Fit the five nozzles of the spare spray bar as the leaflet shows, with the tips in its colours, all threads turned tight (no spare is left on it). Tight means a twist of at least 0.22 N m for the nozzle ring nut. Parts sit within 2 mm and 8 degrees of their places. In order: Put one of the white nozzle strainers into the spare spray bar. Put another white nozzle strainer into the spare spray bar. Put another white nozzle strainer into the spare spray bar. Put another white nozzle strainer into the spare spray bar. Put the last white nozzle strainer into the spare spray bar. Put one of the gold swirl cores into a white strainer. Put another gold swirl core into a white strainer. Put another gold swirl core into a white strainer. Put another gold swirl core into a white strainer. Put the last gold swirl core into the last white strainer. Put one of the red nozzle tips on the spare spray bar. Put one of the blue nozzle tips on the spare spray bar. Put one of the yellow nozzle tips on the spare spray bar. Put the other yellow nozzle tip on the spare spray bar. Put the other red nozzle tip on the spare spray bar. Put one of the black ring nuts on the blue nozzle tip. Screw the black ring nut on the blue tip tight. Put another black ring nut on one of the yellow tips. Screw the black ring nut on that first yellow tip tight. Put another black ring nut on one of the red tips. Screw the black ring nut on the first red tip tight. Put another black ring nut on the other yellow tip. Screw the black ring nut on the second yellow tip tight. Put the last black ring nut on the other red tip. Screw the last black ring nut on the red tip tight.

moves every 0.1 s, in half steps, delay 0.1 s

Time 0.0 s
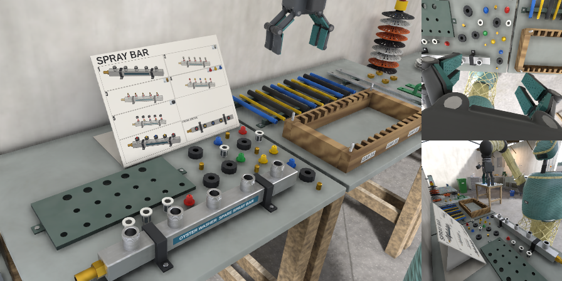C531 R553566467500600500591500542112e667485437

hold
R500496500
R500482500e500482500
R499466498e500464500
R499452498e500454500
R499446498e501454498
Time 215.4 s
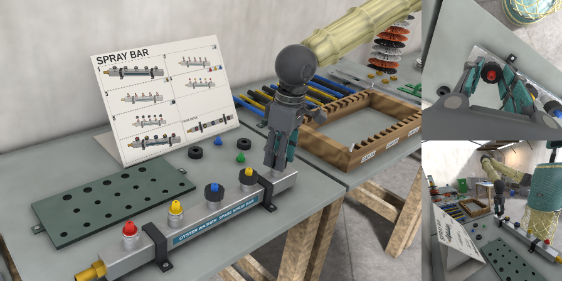C531 R549625445500600500444500417041e652517483

R500500500500518500500
R500500500500558500500
R500500500502592499500e492476488
R500500500502604499500
R500500500500606500500
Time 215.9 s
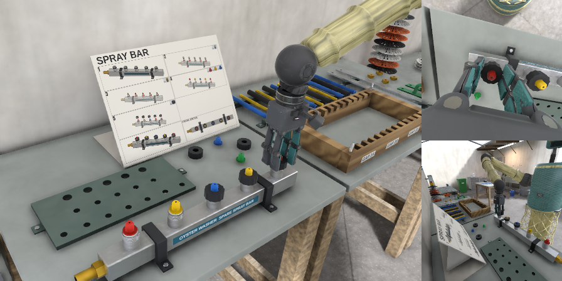C531 R549625445500600500408500461041e650513481

R500500500502606499500e486466481
R500500500502606499500
R501500502500604500500e486466479
R501500502499606498500
R501500502501608498500e480460472
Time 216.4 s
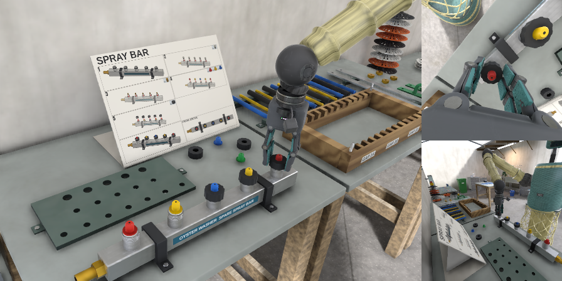C531 R549625445499600500417500556041e647503475

R500500500501608498500
R500498500499610498500e476454465
R500498500499610498500e473454462
R500498500499612498500
R500498500499614498500e466450451
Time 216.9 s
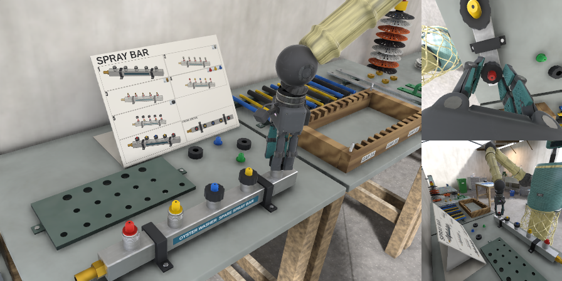C531 R549625445499600500505500600041e640491465

R500498500499614498500
R500498500499616498500e459448441
R502498499499618498500
R500498500499620498500e451450429
R499498498499620498500
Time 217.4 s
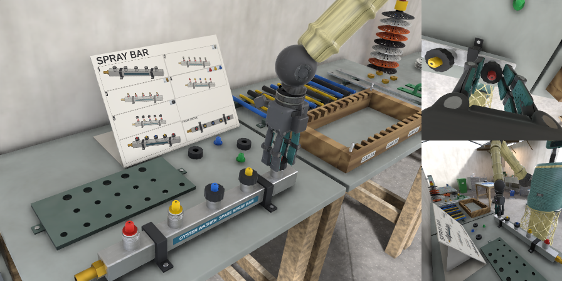C531 R549625445500600500591500540041e628477448

R499498498499620498500e442456421
R499498498501620498500e442462421
R499498498501618498500
R499498498501616498500
R499498498501578498500e459484443
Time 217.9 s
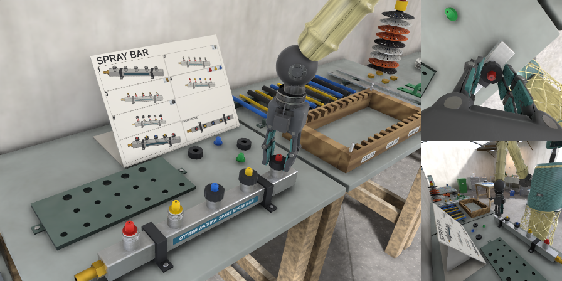C531 R549626445499600500576501435041e613467427

R499498498501530498500
hold
hold
R499498498499498498513
hold
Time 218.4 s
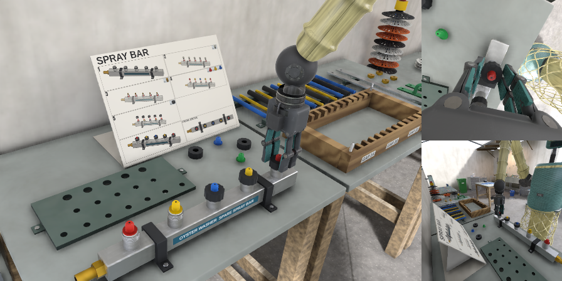C531 R549626445500600500566500425043e610467424

hold
hold
R500500500500482500500
R500500500500438500500
R500500500500402500500e549520569
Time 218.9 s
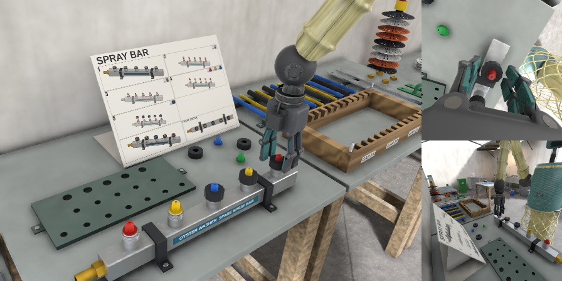C531 R549625445500600500580500441054e613468427

R500500500498388501500
R501500502498386501500
R500500500500386500500e555540578
R499500498500386500500
R502500499498388501500e552550575
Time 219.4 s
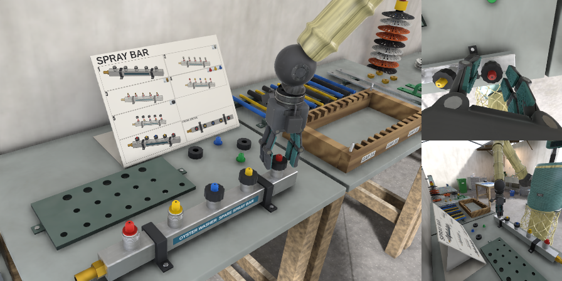C531 R549625445500600500591500542054e628477449

R500500500498388501500e551552571
R500500500500386500500
R499500498500388500500e541554559
R499500498498388501500
R500502500498388501500e534552549
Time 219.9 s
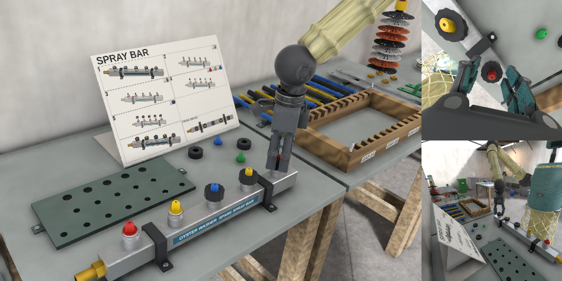C531 R549625445500600500507500600054e640492466

R500502500501390502500
R499500498501390502500e525546537
R499498498500390500500
R500500500500392500500e521544531
R500500500500394500500
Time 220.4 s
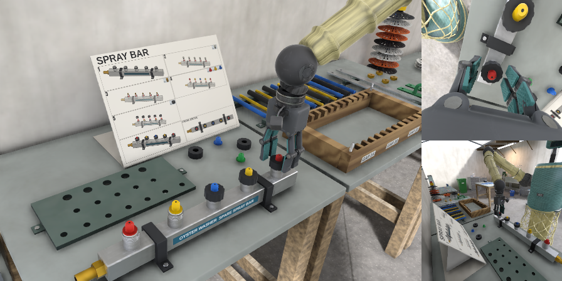C531 R549625445500600500412500548054e647504475

R499500498498394501500e518540526
R499498498500394500500
R500500500500394500500e514536521
R499500498500396500500
R500502500500398500474e511532518
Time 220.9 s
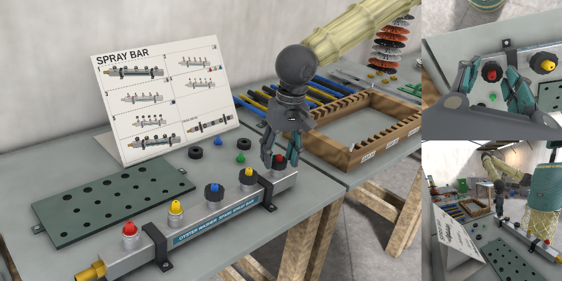C531 R549625445500600500412500453054e650513481

R499500498500424500500
R501500498500466500500
R502500499500492500500
hold
R502500499500528500500
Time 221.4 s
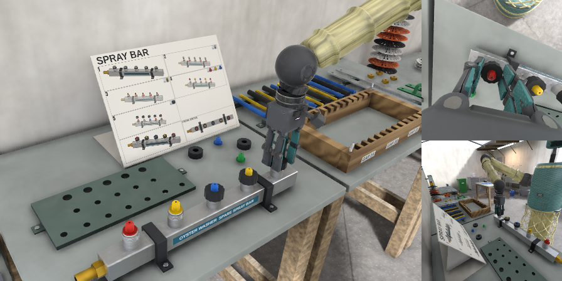C531 R549625445500600500426500433041e651516482

R502500499500570500500e495482491
R502500499499598498500
R502500499500606500500e489472484
R500500500500606500500
R500500500500606500500e488466479
